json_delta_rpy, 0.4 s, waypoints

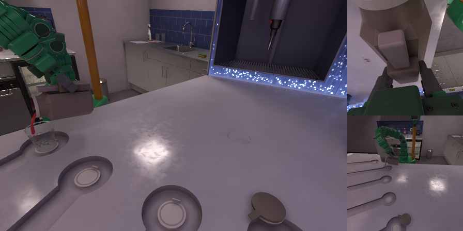R 430 269 1136, -37 37 -85, -71 -71 0, 52. Camera 1024 630 1370, -87 1 -49, -1 100 4

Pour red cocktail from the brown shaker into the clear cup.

{"arm": {"position": {"x": 1.6, "y": -0.2, "z": 2.6}, "rotation": {"roll": 0.8, "pitch": 0.6, "yaw": 0.0}, "grip": 0.45}}
